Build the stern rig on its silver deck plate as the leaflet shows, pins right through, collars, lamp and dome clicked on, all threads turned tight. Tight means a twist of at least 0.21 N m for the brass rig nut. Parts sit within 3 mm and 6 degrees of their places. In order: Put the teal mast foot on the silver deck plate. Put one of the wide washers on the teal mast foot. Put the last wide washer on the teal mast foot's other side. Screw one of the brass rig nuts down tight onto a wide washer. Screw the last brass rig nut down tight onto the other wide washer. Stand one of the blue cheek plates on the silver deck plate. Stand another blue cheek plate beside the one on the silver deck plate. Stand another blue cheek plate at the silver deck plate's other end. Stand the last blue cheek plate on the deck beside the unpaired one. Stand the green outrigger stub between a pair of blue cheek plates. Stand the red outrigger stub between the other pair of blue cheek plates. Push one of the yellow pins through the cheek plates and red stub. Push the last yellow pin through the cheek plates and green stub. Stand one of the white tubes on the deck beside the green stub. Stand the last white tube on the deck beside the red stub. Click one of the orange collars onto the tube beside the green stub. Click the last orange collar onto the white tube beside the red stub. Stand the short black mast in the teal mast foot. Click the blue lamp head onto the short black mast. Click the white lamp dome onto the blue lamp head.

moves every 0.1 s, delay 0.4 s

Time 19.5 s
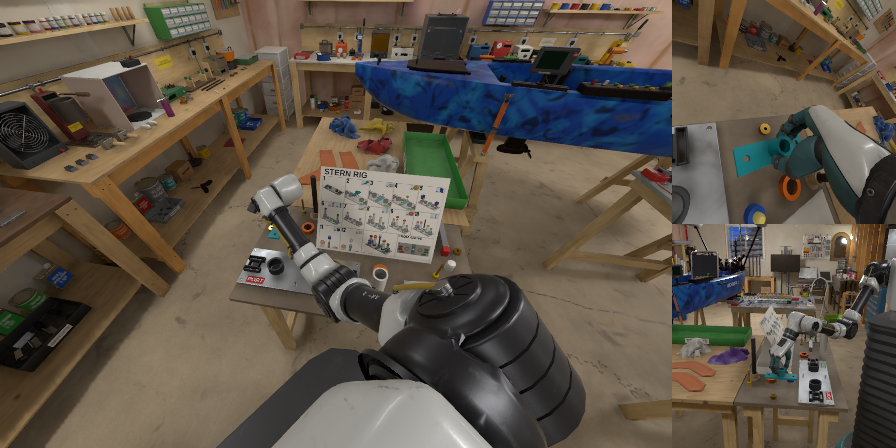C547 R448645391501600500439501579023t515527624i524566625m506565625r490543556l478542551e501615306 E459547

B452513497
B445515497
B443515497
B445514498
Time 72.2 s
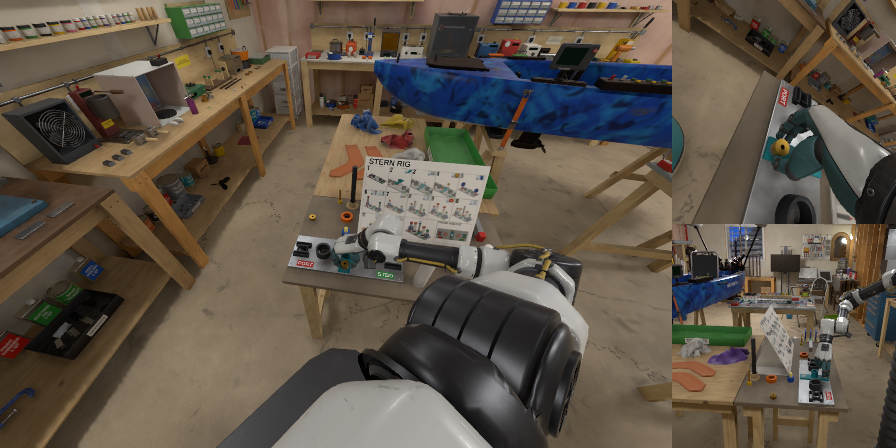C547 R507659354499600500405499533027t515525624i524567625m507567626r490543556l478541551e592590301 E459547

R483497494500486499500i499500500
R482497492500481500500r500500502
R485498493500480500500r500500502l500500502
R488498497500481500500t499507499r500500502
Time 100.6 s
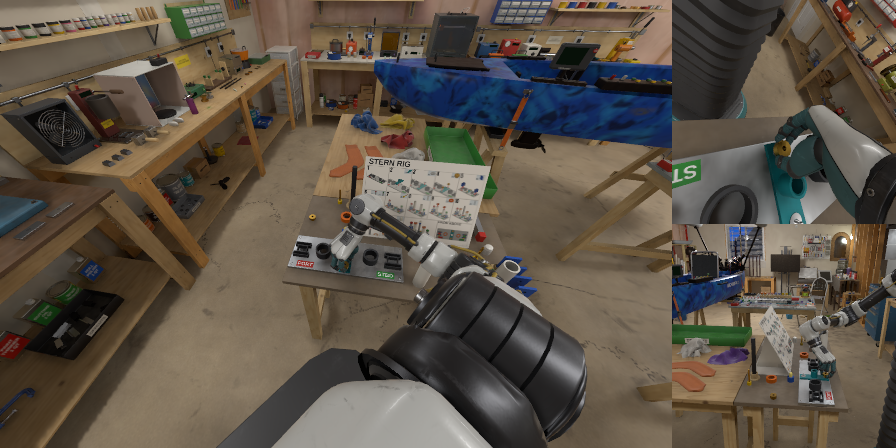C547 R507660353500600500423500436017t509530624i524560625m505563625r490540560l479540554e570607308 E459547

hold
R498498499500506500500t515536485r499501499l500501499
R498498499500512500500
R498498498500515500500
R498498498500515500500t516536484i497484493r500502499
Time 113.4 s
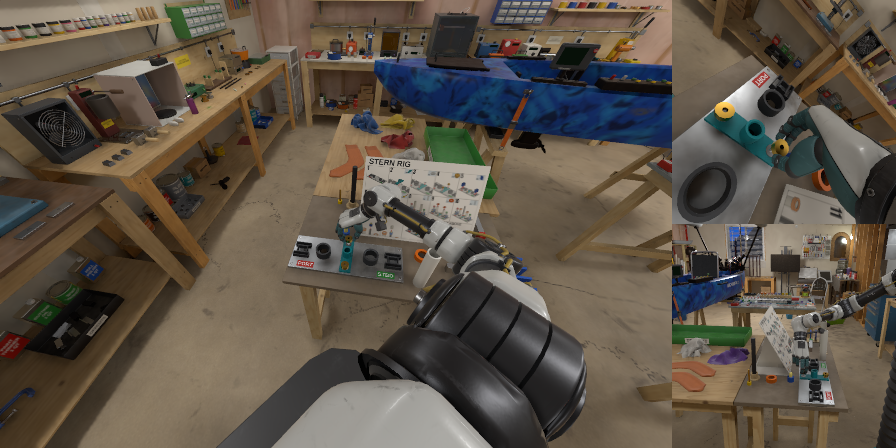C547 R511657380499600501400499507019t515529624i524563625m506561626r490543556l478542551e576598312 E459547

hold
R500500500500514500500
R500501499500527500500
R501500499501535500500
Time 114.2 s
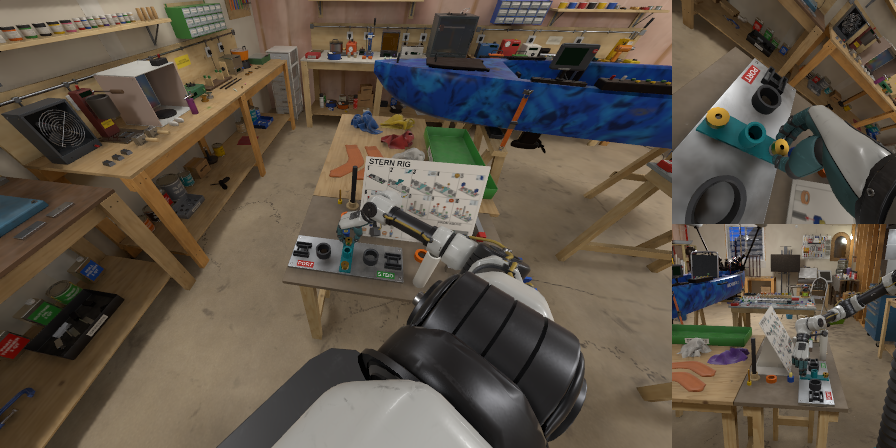C547 R511659380499600502405498530018t514529624i523563625m506561626r490543556l478542551e579599309 E459547

R499500499500522500500t501505499i500497499m500497499
Rt500499500i500501500m500501500
R500500499t500497500i500503500m500503500
Rt500496500i499505500m500505500
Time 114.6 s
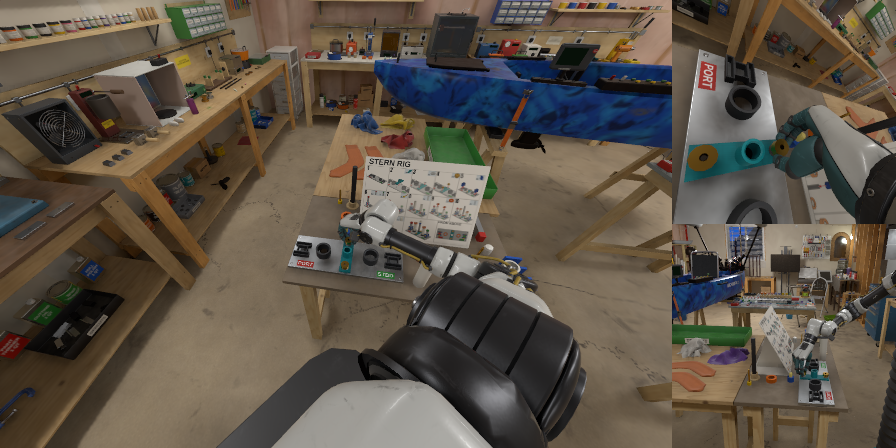C547 R511659380500600502431498573018t514529624i523563625m506561626r490543556l478542551e581603301 E459547

Rt501495500i500506500m500509499r500498504l501498503
Rt501498500m500506499r500499504l500499503
Ri500501500m500503499r500498507l500499504
Rl500499502
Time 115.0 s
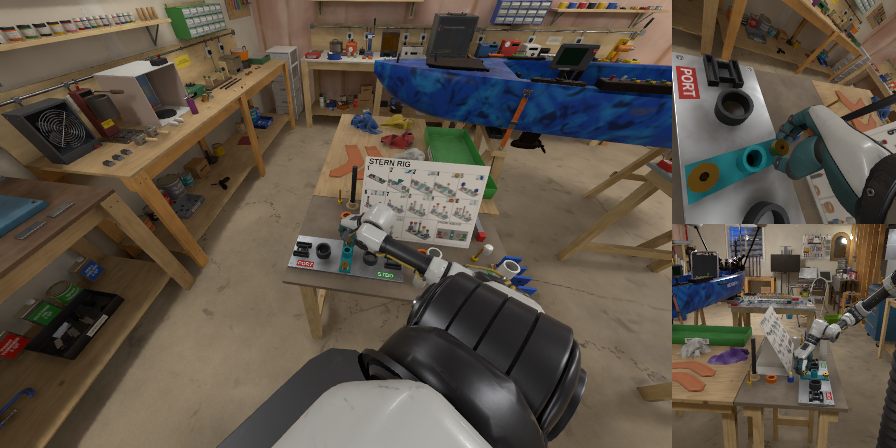C547 R511659380500600502442498581023t514527624i524566625m506564626r490543556l478542551e578608298 E459547

R498498499500497500500r500500504l501497504
R497498500500493500500r500500502l501498503
R490497502499488499500r500500502l501499503
R483496503498484500500r500500502
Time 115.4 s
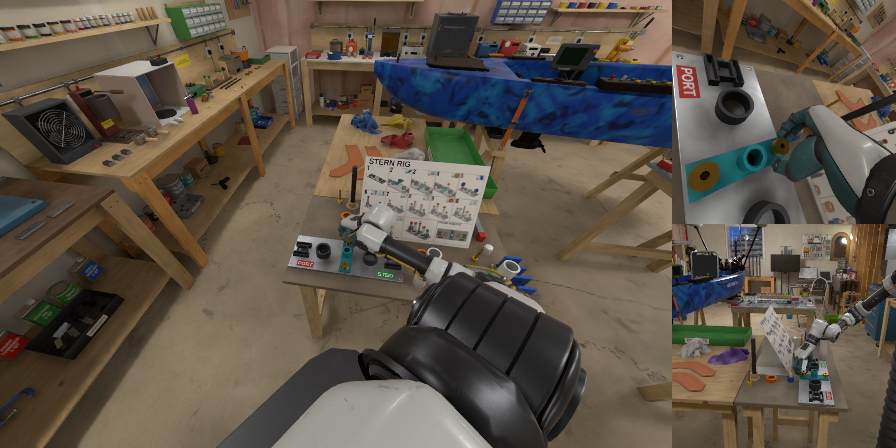C547 R511659380500600502442498581032t514524624i524570625m506570625r490541561l478541555e578608298 E459547

R481496501498482500500r500500502
R483497500500481500500t502505500l500501501
R487498502500481500500t502509499
R490498504500481500500t501511499
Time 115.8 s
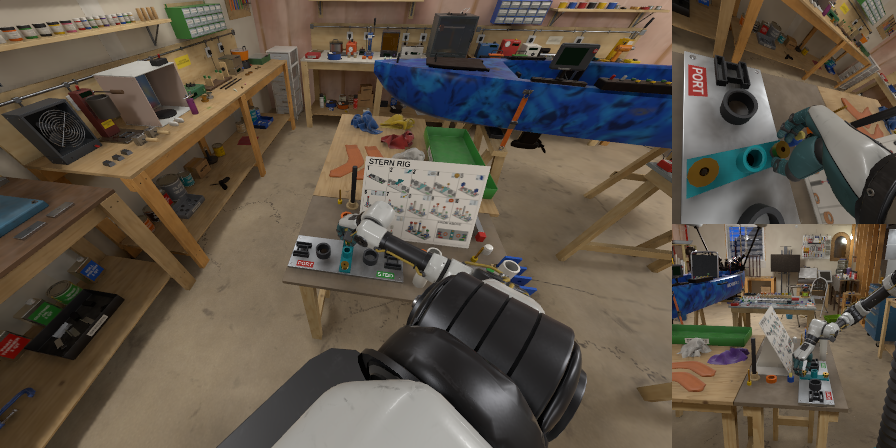C547 R509659380500600501433500574033t514522624i523569625m506570625r490540565l479538558e577607300 E459547

R495498507500481500500t498512498
R498498509501480500500t495511498
R502498509501480500500t492508498
R505499507500481500500t490502500
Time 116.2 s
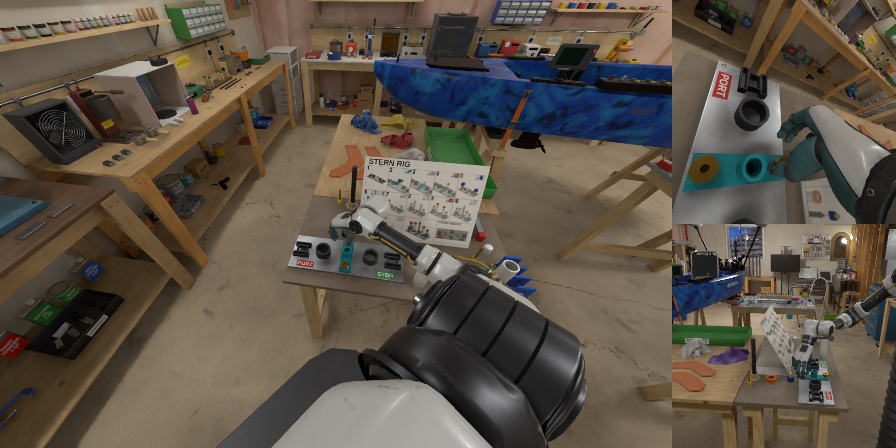C547 R504659380500600499416500554037t519518625i523569625m506570625r490541566l479539559e572609304 E459547

R508500504500481500500t491496501
R509500500500481500500t493492502
R510500496500487500500t496489502
R510499493500493499500t498488502
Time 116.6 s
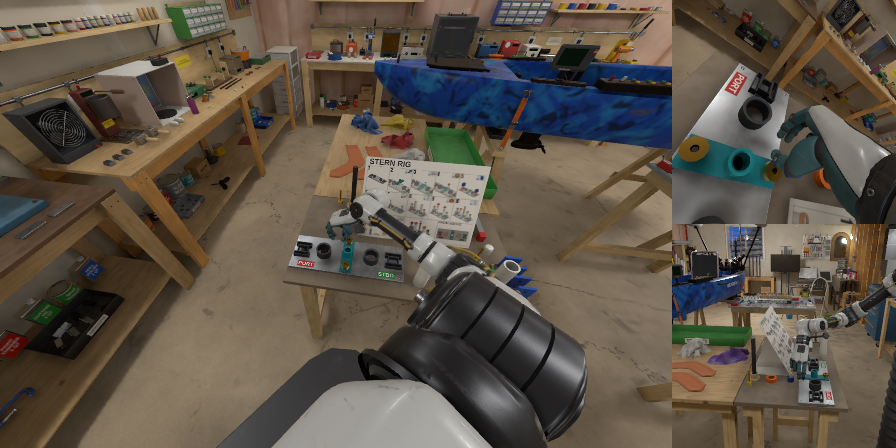C547 R503658383500600500405500530020t518534622i523569625m506570625r490541566l479539559e569607309 E459547

R509500489t502487502
R505500486t504489502
R501499485499500500500t507492502
R497499485t510497501
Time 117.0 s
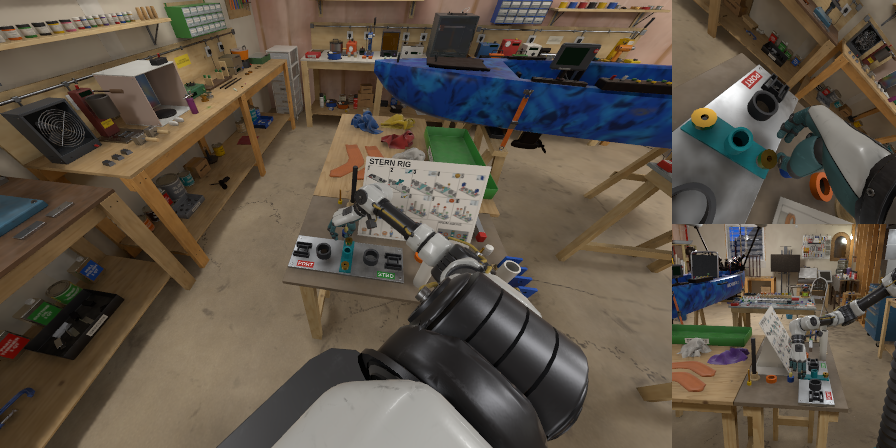C547 R506658383499600500400499509023t509532623i523569625m506570625r490541566l479539559e567605313 E459547

R493499488t511502501
R489499492t510507500
R488499498t506510500
R489499504t502510499
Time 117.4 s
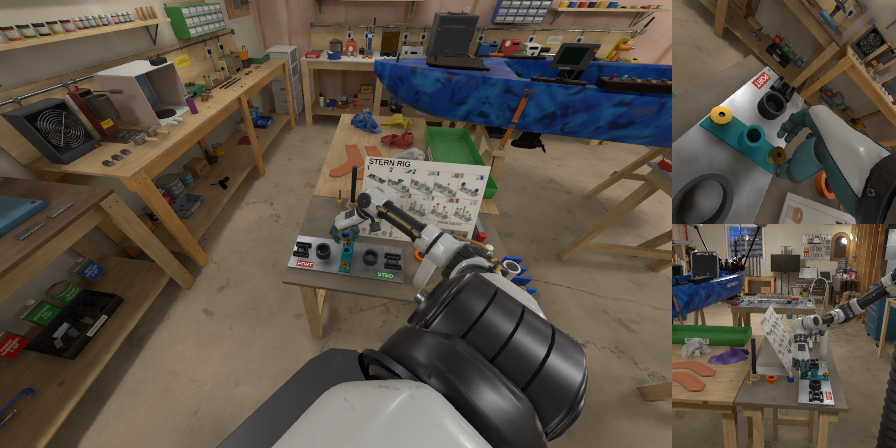C547 R507659379500600500400500507039t508516625i523569625m506570625r490541566l479539559e571603311 E459547

R493499509t499509499
R496499511t495507499
R500499512t492505499
R503499512t490501500
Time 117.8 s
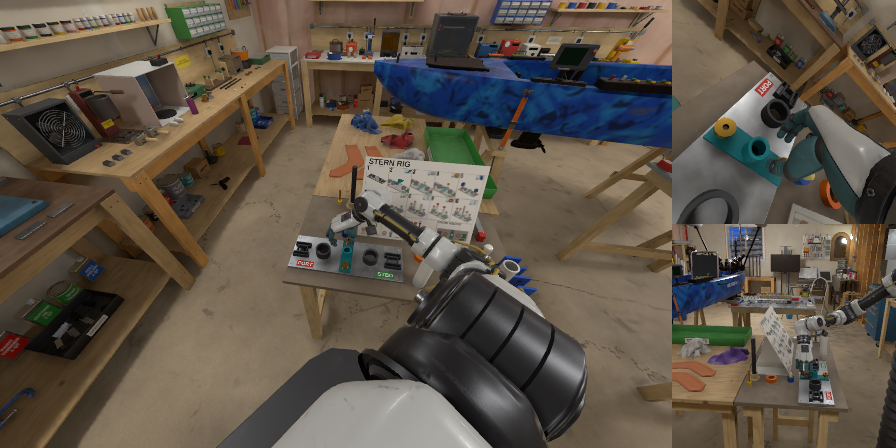C547 R504659377500600500400500507035t521520625i523569625m506570625r490541566l479539559e571605311 E459547

R508500510t488496500
R511500507t489492501
R513501501t491489501
R512501495t495487502
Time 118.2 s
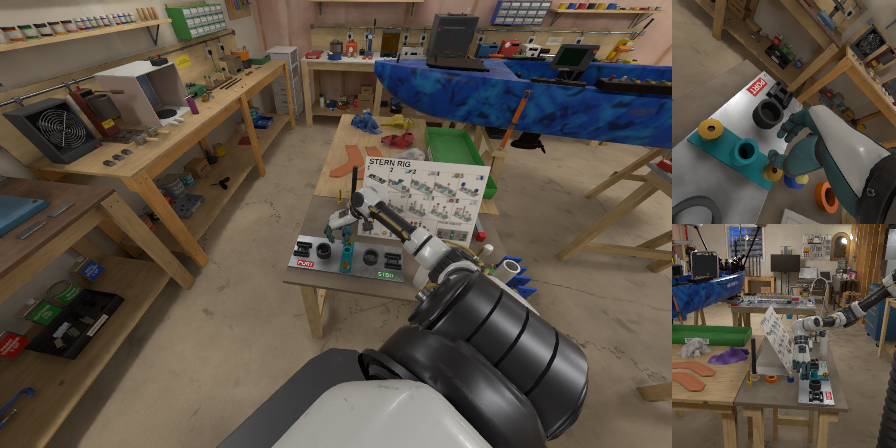C547 R502659381500600500400500508022t523533623i523569625m506570625r490541566l479539559e566607312 E459547

R510500490t499486502
R506500487t503488502
R503499489t507492502
Rt509497502
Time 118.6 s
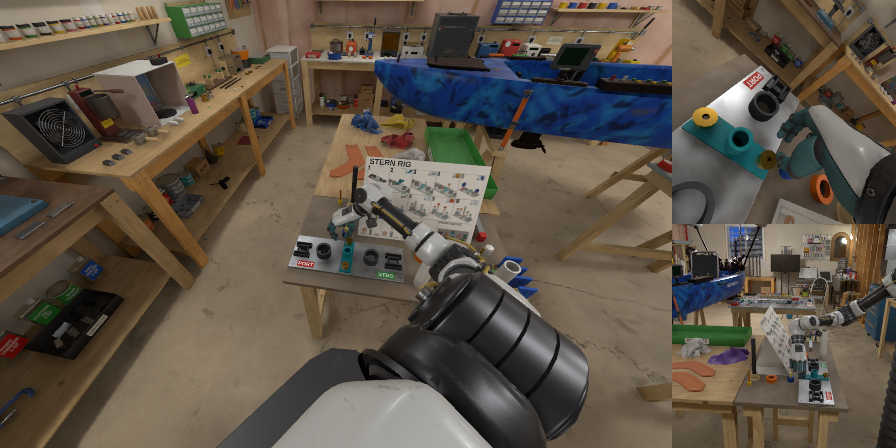C547 R506659383500600500400500507023t509532622i523569625m506570625r490541566l479539559e566605313 E459547

Rt509502501
Rt506504500
Rt505506500
Rt504508499
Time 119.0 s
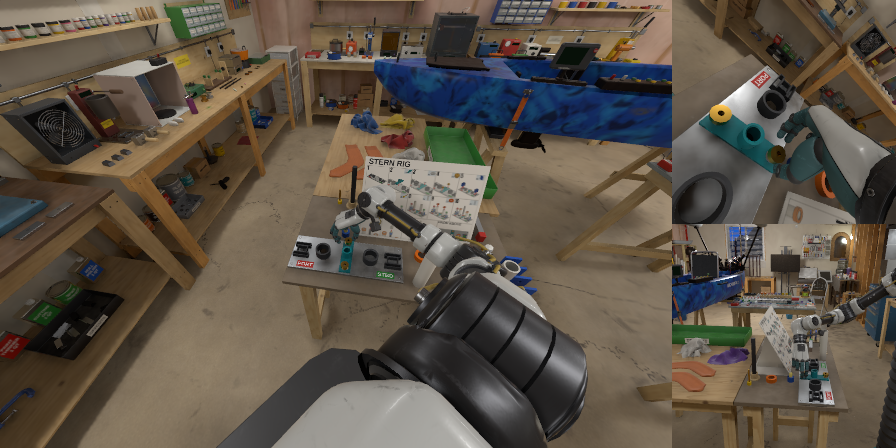C547 R508659380500600500400500507038t510516625i523569625m506570625r490541566l479539559e571603312 E459547

Rt503509499
R497499496t502510499
R495499492t502511499
R492499490t502512498
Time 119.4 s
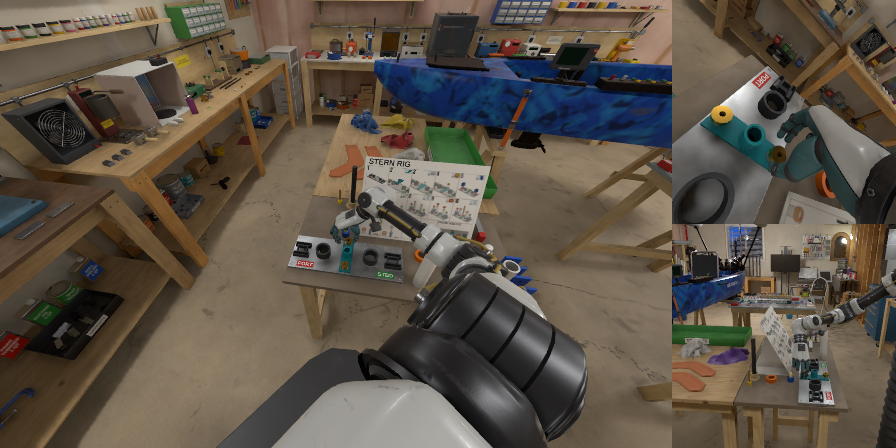C547 R508659380500600500400500507038t516516625i523569625m506570625r490541566l479539559e571603312 E459547

R490499492t502514498
R488498496t501514498
R487498501t498513498
R489498507t496510498
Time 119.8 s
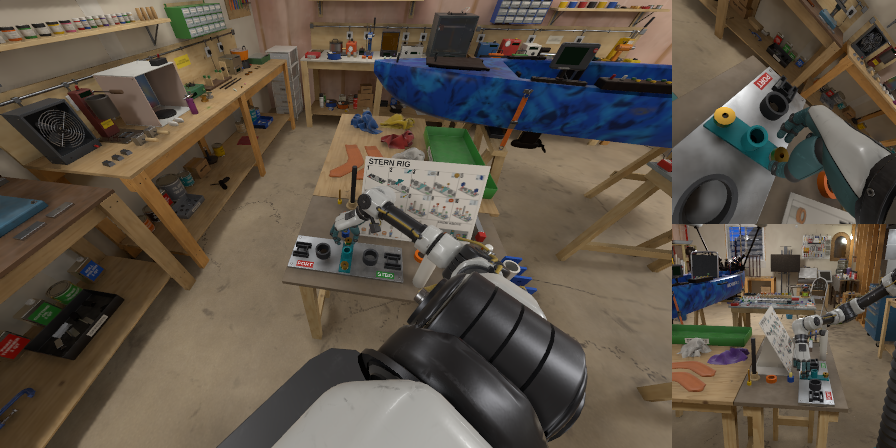C547 R507659378500600500400500507037t516518625i523569625m506570625r490541566l479539559e572603311 E459547

R493499511t495505499
R498500512t495500500
R502500511t494495501
R505499509t496492501
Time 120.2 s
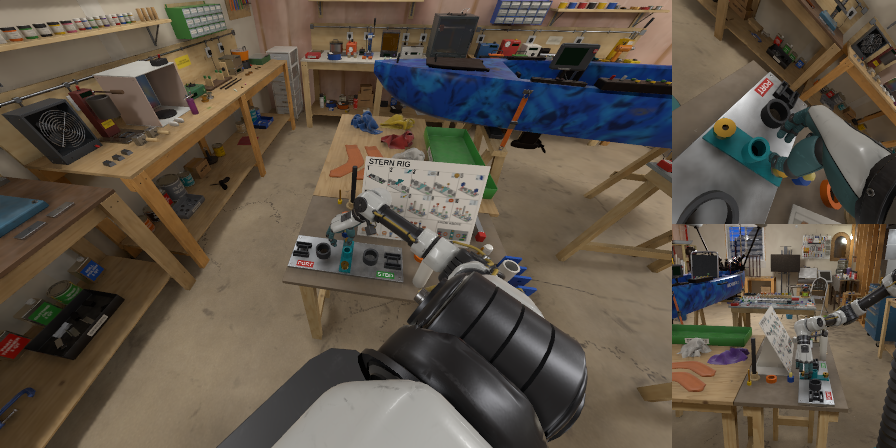C547 R503659377500600500400500508024t520531624i523569625m506570625r490541566l479539559e570605311 E459547

R509499506t496489502
R511499502t497487502
R511500497t499486502
R510500491t501485502
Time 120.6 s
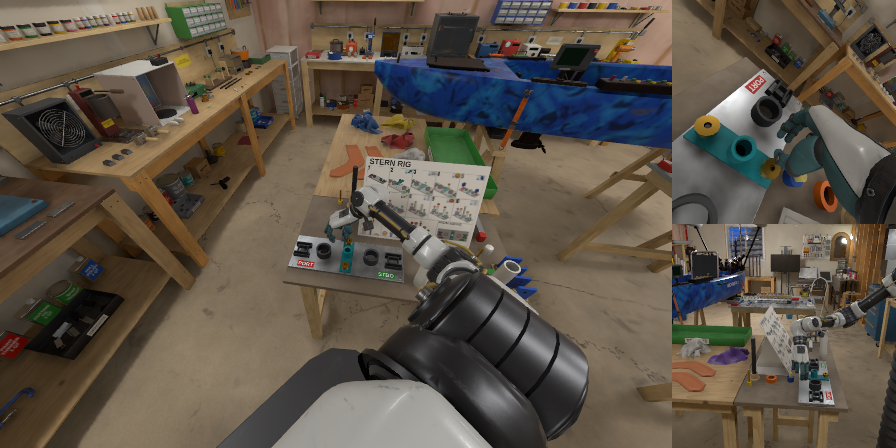C547 R503659382500600500400500507019t516536622i523569625m506570625r490541566l479539559e565607312 E459547

R508500488t504487502
R503499485t507491502
R497498485t508497501
R493498487t506502501
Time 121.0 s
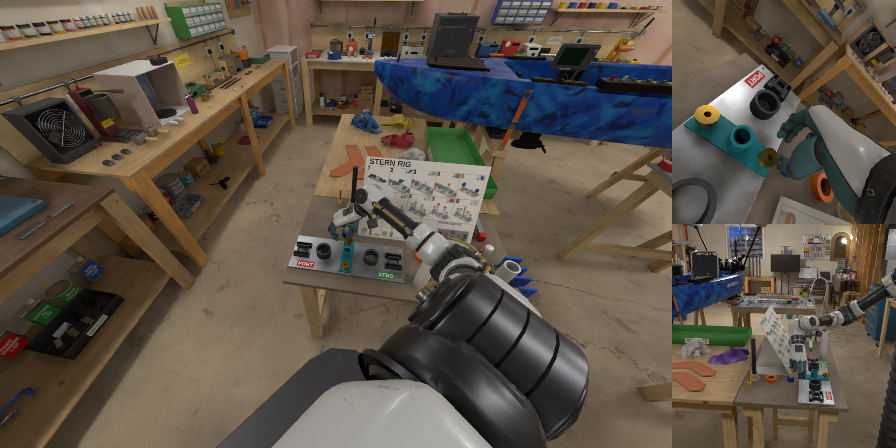C547 R507659383500600500400500507027t509528623i523569625m506570625r490541566l479539559e567605313 E459547

R490499492t504506500
R490499497t502507500
R489499501t500509499
R491498506t498508499
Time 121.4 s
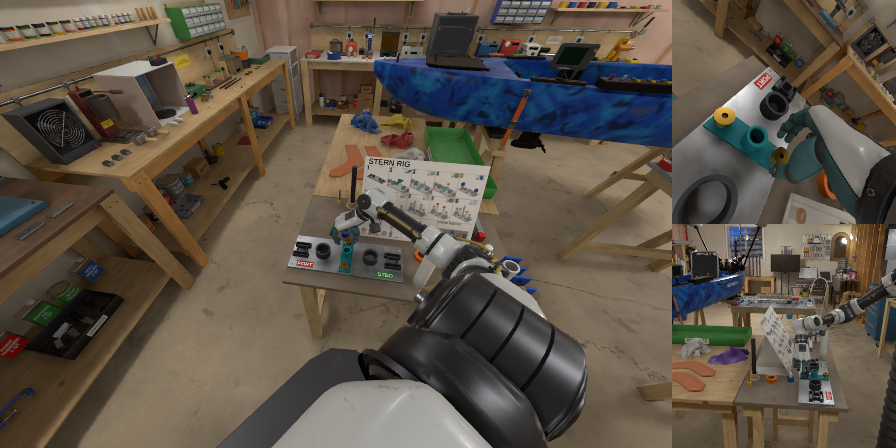C547 R507659378500600500400500507040t515515625i523569625m506570625r490541566l479539559e571603311 E459547

R493498510t495509499
R496498513t493509499
R500499514t489507499
R503500512t487502499
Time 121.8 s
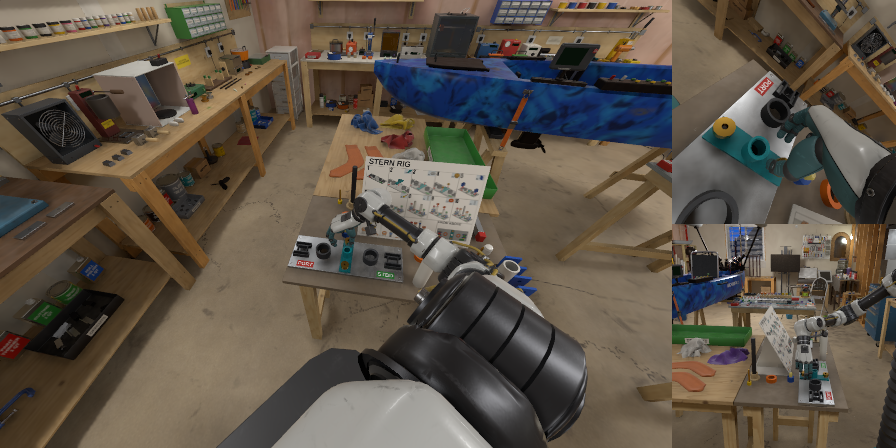C547 R504659377500600500400500508036t521518625i523569625m506570625r490541566l479539559e570605310 E459547

R504501507t487496500
Rt490491501
Rt494489501
R501498498t498490501
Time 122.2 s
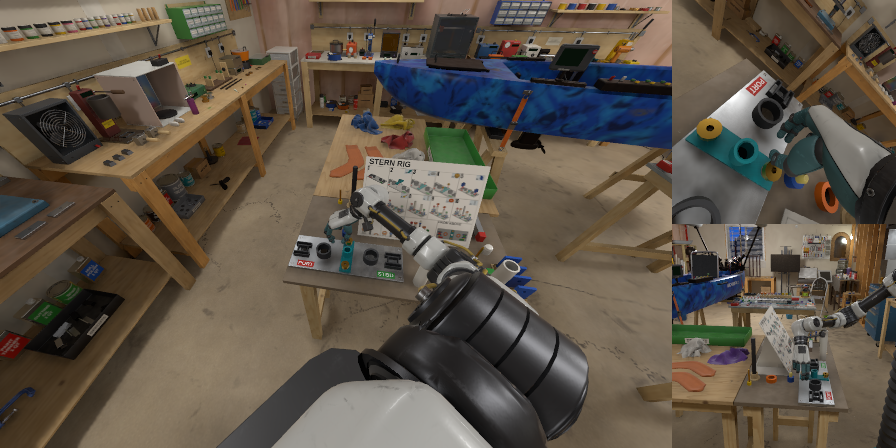C547 R503659381500600500400500508021t520534623i523569625m506570625r490541566l479539559e566607313 E459547

R501498498t502491501
R504498500t504492502
R509499501t506492502
R511499498t508493502
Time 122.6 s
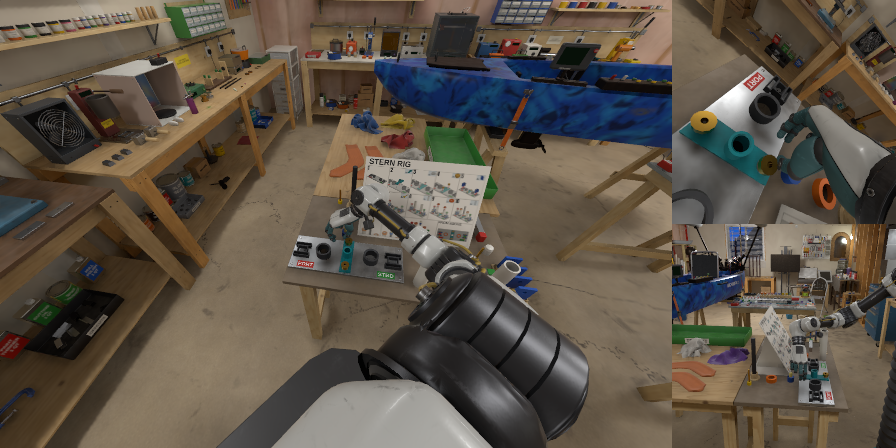C547 R503659382500600500400500508026t508529623i523569625m506570625r490541566l479539559e564607312 E459547

R511500494t508494501
R508499490t509496501
R504499487t509499501
R499498485t509502501
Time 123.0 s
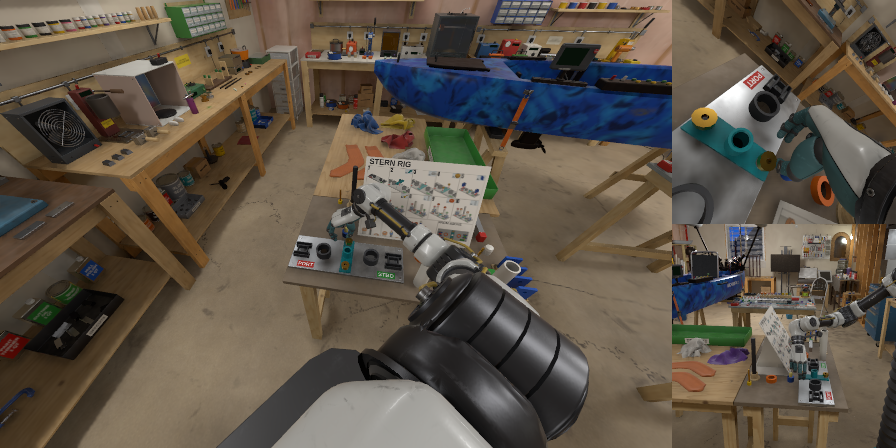C547 R505659383500600500400500507031t509524624i523569625m506570625r490541566l479539559e565606313 E459547

R495498486t507505500
R491498490t504507499
R490499495t501508499
R489499499t499507499
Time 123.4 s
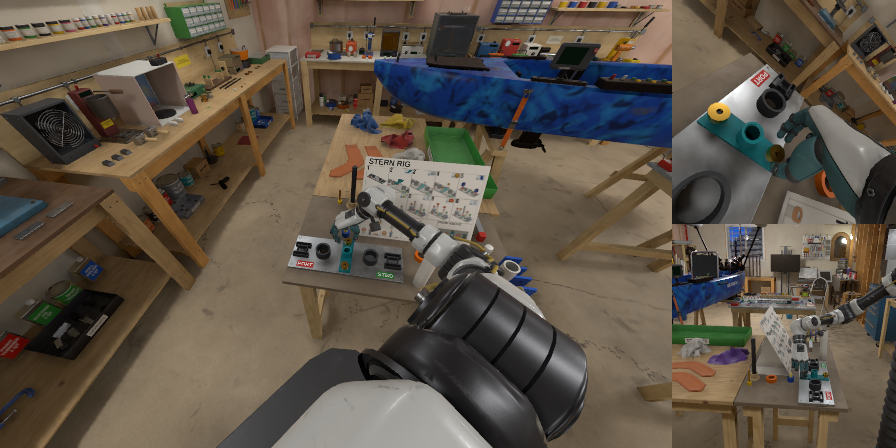C547 R508660380500600500400500507039t514516625i523569625m506570625r490541566l479539559e570604312 E459547

R490499504t497506499
R492498508t495506499
R496499511t493504499
R500499513t491501500
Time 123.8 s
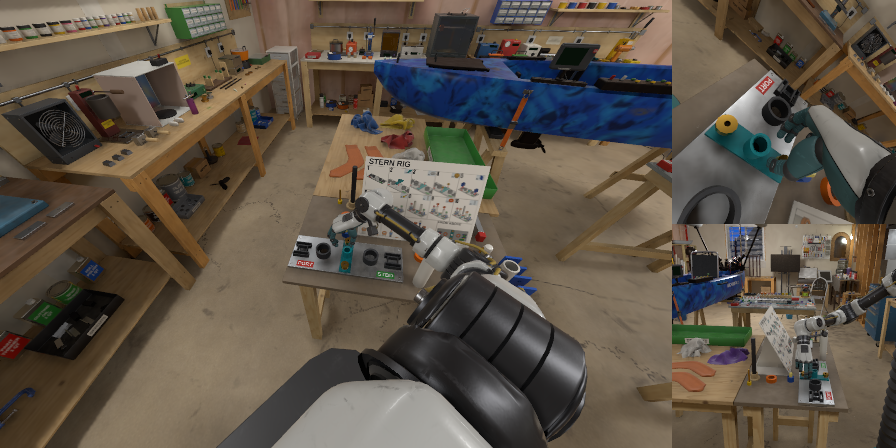C547 R505660377500600500400500507033t521521625i523569625m506570625r490541566l479539559e571604310 E459547

R504500513t489497501
R509500510t489493501
R512500507t490489502
R513501501t494487502
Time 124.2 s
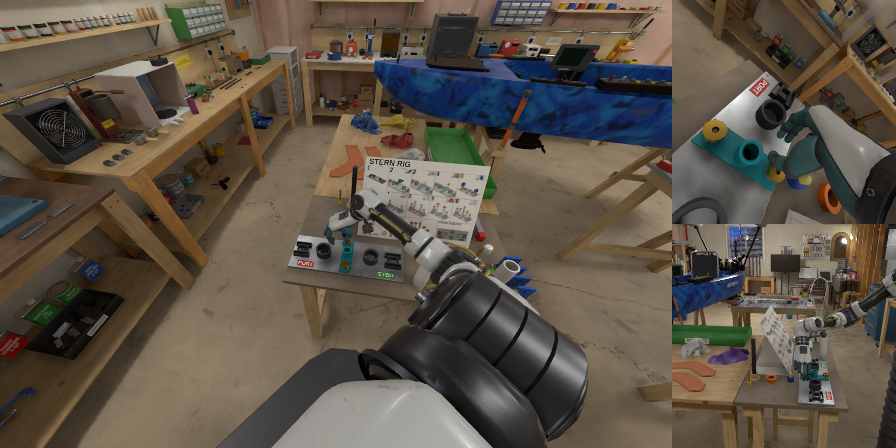C547 R502659380500600500400500508024t523531623i523569625m506570625r490541566l479539559e567607312 E459547

R512500494t498486502
R514500489t502489501
R515498487t504494501
R510498490t505499501
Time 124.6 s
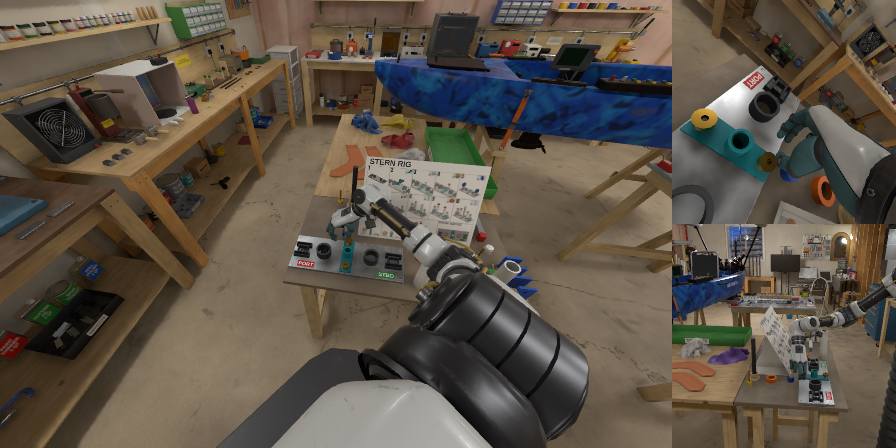C547 R505659383500600500400500508023t510532623i523569625m506570625r490541566l479539559e565606313 E459547

R503498496t504504500
Rt504506499
hold
hold
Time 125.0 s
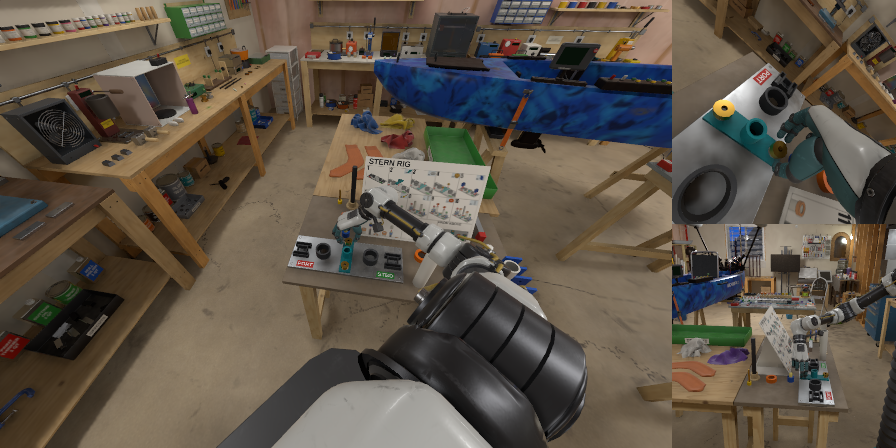C547 R510660379500600500400500507036t511518625i523569625m506570625r490541566l479539559e572602312 E459547

Rt500501500
hold
R496498497
R488498493
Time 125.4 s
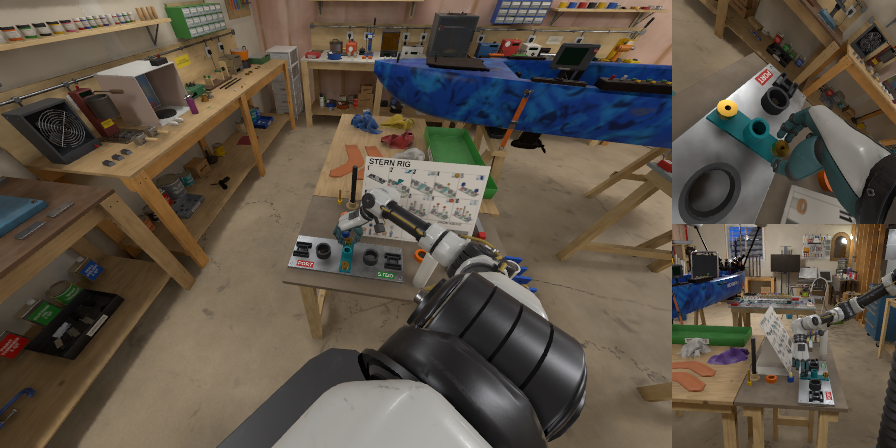C547 R511660379500600500400500507031t515524624i523569625m506570625r490541566l479539559e574601311 E459547

R484498491
R484498492
R486497496t501507499
R487498501t500510499
R489498507t499512499
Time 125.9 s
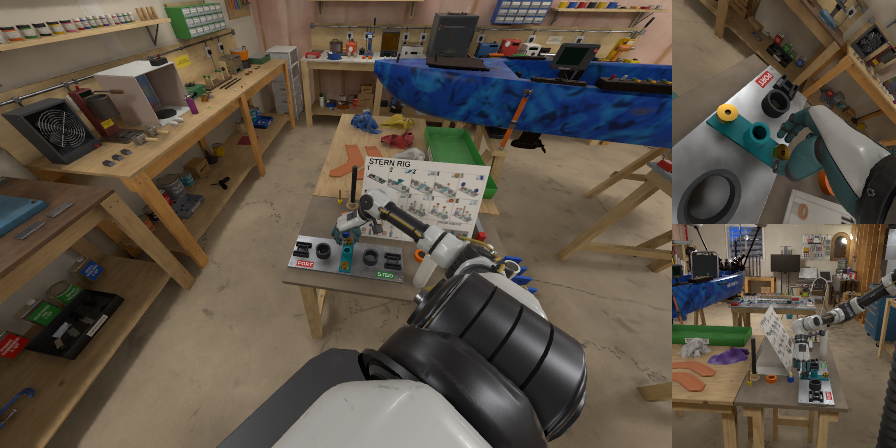C547 R508660378500600500400500507035t514520625i523569625m506570625r490541566l479539559e573602311 E459547

R491498511t497513498
R496498514t493511498
R501499515t490506499
R506500512t489499500
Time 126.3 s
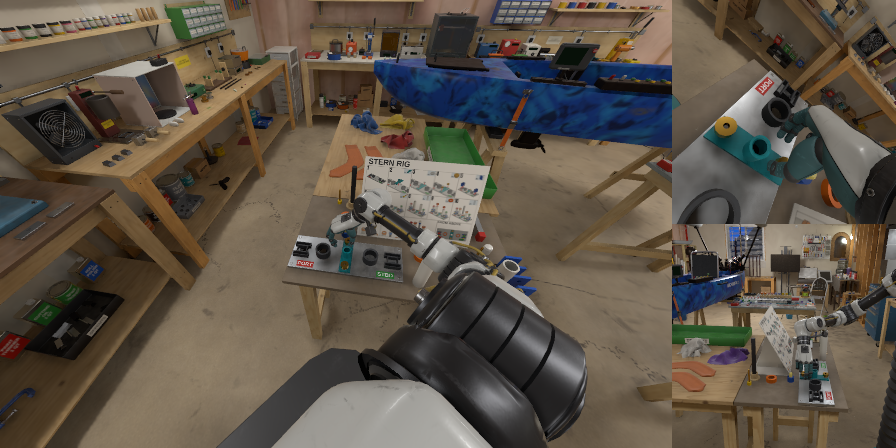C547 R504660377500600499400500508037t520518625i523569625m506570625r490541566l479539559e570605310 E459547

R509500508t491494501
R511500503t494491502
R512500497t498489502
R509499492t501490502
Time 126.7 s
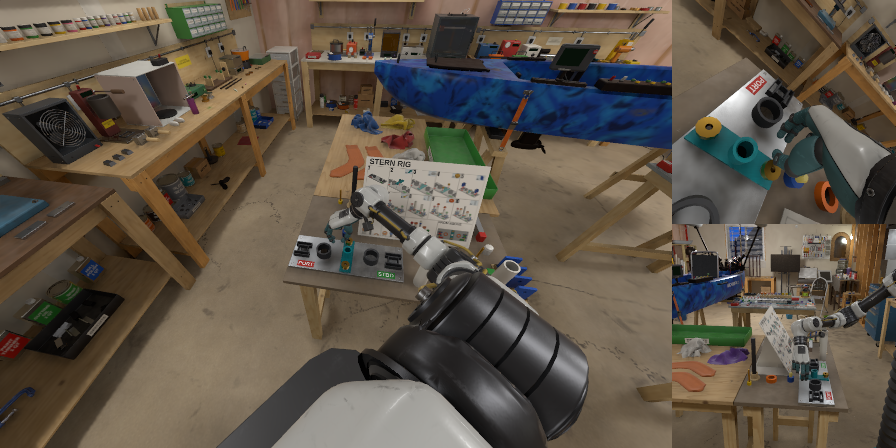C547 R503659382500600500400500508019t517535622i523569625m506570625r490541566l479539559e566607312 E459547

R507499489t504490502
R502499486t506492502
R498498485t510496501
R494498487t511500501
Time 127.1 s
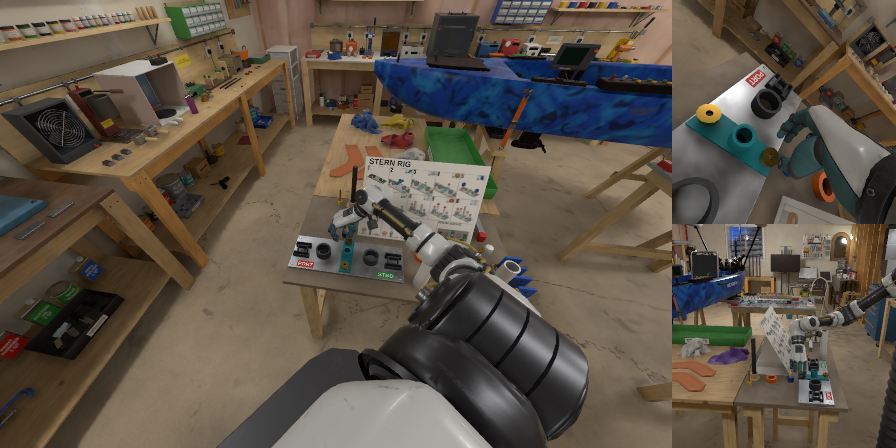C547 R507660382500600500400500507025t508530623i523569625m506570625r490541566l479539559e567605313 E459547

R490498491t511505500
R488498495t508509499
R488499501t503510499
R490499507t499510499
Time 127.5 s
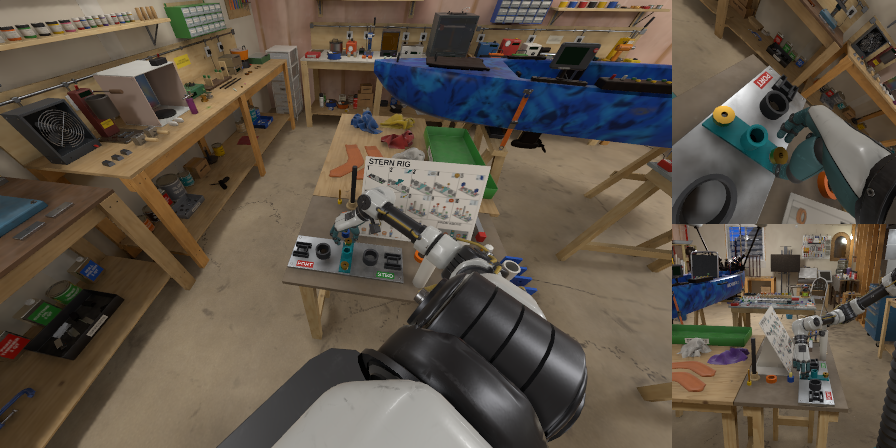C547 R507660378500600500400500507040t510515625i523569625m506570625r490541566l479539559e571603311 E459547

R493499510t497506499
R497498515t494505499
R500499521t491503499
R507499521t488499500
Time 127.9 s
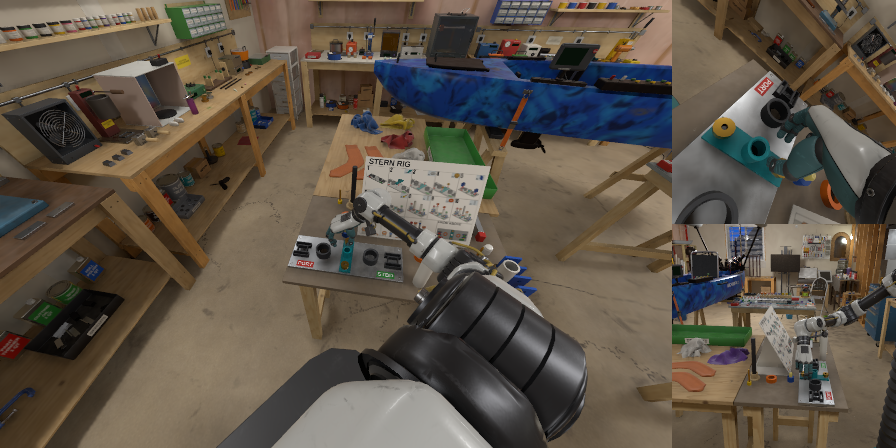C547 R503660377500600500400500508033t522522625i523569625m506570625r490541566l479539559e570606310 E459547

R518501511t489494501
R523500496t493494501
R520499482501500500500t498495501
R511497479t502497501
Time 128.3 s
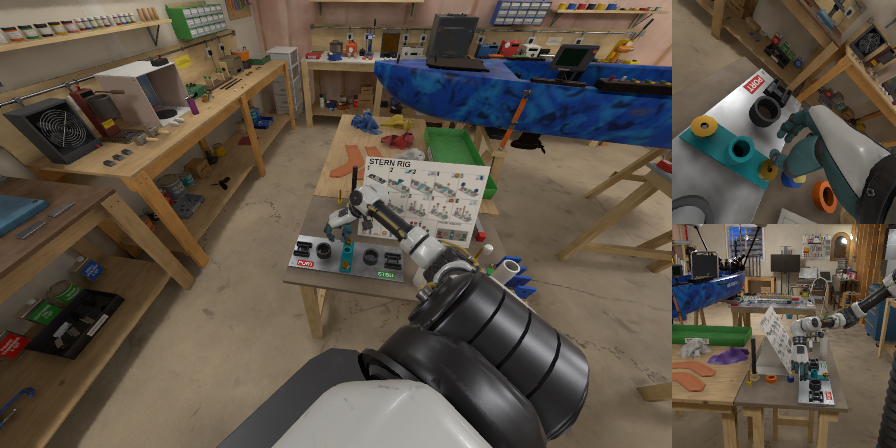C547 R503659384500600500400500508023t520532623i523569625m506570625r490541566l479539559e564608313 E459547

R504497487
R500498496
Rt501500500
Rt501500500
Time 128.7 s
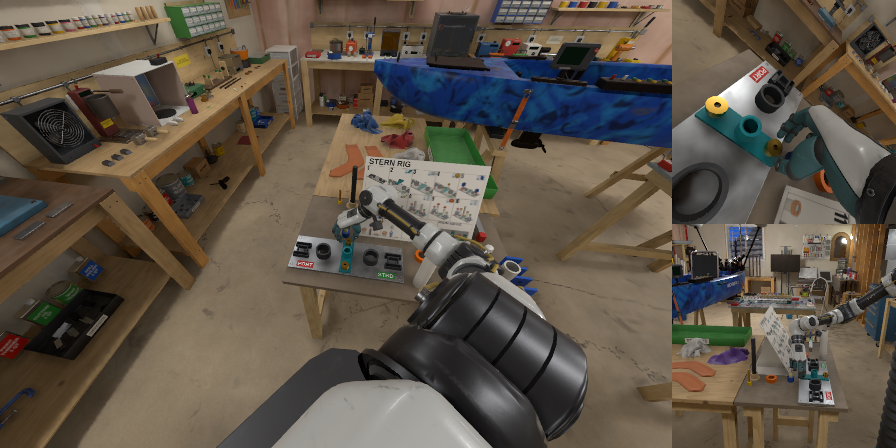C547 R510660381500600500400500508030t512525624i523569625m506570625r490541566l479539559e570603312 E459547

hold
hold
hold
R499499499t500505500i500496500m500495500
